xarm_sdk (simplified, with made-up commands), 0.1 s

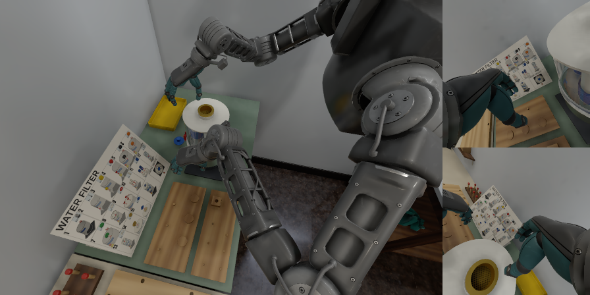R 510 21 1161, 2 1 -100, 88 48 2, 69, tips 15 5 124, 21 88 125, 5 89 126, -12 89 122. L 449 208 1034, 0 0 -100, -100 -9 0, 60, tips 15 -9 125, 21 -84 125, 4 -84 125, -12 -85 122. Base. Camera 307 520 1638, 8 -56 -82, -98 -19 3
right.set_servo_cartesian([509.9, 21.2, 1161.2, 178.9, -0.1, 118.9])
right.set_gripper_position(607)
right.move_thumb(14.6, 4.9, 124.4)
right.move_index(21.3, 88.1, 125.3)
right.move_middle(4.6, 88.8, 125.8)
right.move_ring(-12.1, 88.6, 121.7)
left.set_servo_cartesian([449.1, 208.5, 1034.0, -180.0, -0.3, -85.1])
left.set_gripper_position(531)
left.move_thumb(14.9, -9.2, 124.8)
left.move_index(21.2, -84.3, 125.5)
left.move_middle(3.7, -84.1, 125.3)
left.move_ring(-12.4, -84.8, 121.6)
base.move(0.0, 0.0, 0.0)

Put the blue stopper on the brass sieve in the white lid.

right.set_servo_cartesian([509.3, 21.1, 1160.8, 179.1, -0.1, 118.9])
right.move_thumb(14.7, 4.2, 124.4)
right.move_index(21.6, 89.1, 125.3)
right.move_middle(5.3, 89.8, 125.8)
right.move_ring(-12.0, 88.8, 121.7)
left.set_servo_cartesian([448.5, 208.3, 1033.7, -180.1, -0.3, -85.1])
left.set_gripper_position(530)
left.move_thumb(14.9, -8.6, 124.9)
left.move_index(21.1, -84.8, 125.5)
left.move_middle(3.7, -84.9, 125.3)
left.move_ring(-12.3, -84.6, 121.7)
base.move(40.6, -0.9, 0.0)
